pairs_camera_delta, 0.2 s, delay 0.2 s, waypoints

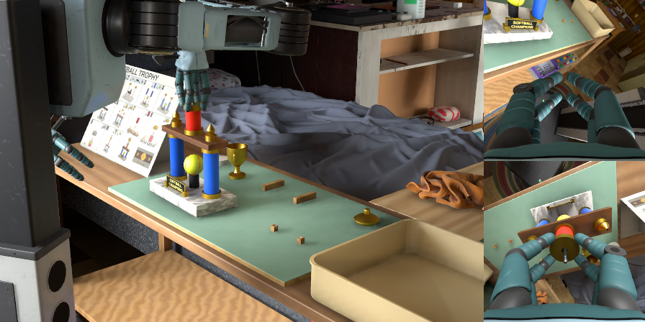R -115 -137 1688, 1 95 32, -36 -30 88, 26, tips 20 -21 130, 19 22 131, -19 24 131, -19 -22 131. L -364 17 1628, 80 58 -18, -8 -19 -98, 5, tips 19 11 131, 19 -10 131, -19 -12 131, -19 11 131. Base. Camera 654, 0 -95 -31

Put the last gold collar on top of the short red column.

R: position x=+0 y=+0 z=+0 rotation rx=-0.4 ry=+0.0 rz=+0.0 grip=+24 thumb thumb_x=-1 thumb_y=-12 thumb_z=+0 index index_x=+0 index_y=+11 index_z=+0 middle middle_x=+0 middle_y=+10 middle_z=+0 ring ring_x=+0 ring_y=-11 ring_z=+0 | L: position x=+1 y=+0 z=+0 grip=+1 thumb thumb_x=+0 thumb_y=+0 thumb_z=+0 index index_x=+0 index_y=+0 index_z=+0 middle middle_x=+0 middle_y=+0 middle_z=+0 ring ring_x=+0 ring_y=+0 ring_z=+0 | base forward=+0 left=+0 turn_left=+0.0
